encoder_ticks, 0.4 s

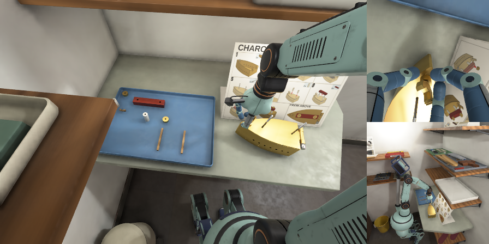R joints 10 -3 126 2 45 20, 326 -54 109, 1 0 -100, 86 -51 1, 21, tips 0 -22 145, 14 5 143, 2 19 138. Torso joints 162. Base. Head -7 59. Camera 49 203 597, 51 -6 -86, -11 -99 0
2156,2015,3481,2076,2565,2271,21,0,-22,145,14,5,143,2,19,138,162,0,0,2048,1974,2719

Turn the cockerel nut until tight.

2160,2015,3484,2078,2562,2262,55,0,-28,146,25,14,146,-46,20,146,162,0,0,2048,1974,2718
